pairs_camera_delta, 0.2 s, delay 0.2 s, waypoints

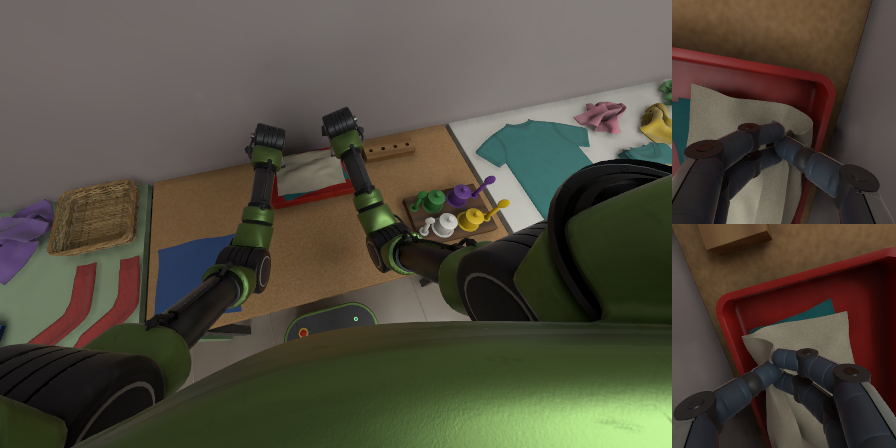R 0 -257 888, -1 31 95, 9 95 -31, 0, tips 0 -11 141, 12 -1 141, -12 -4 144. L -209 -224 896, -4 29 95, -31 -91 27, 0, tips 0 2 140, 12 -8 143, -12 -7 144. Base. Camera 795, 0 -42 -91

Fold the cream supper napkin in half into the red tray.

R: position x=+6 y=+30 z=+8 rotation rx=-1.1 ry=+0.1 rz=+0.0 thumb thumb_x=+0 thumb_y=+20 thumb_z=-11 index index_x=+0 index_y=-8 index_z=-5 middle middle_x=+0 middle_y=-19 middle_z=-11 | L: position x=+6 y=+26 z=+0 rotation rx=-5.1 ry=+1.6 rz=-0.7 thumb thumb_x=+0 thumb_y=-19 thumb_z=-12 index index_x=+0 index_y=+13 index_z=-7 middle middle_x=+0 middle_y=+19 middle_z=-10 | base forward=+0 left=+0 turn_left=+0.0
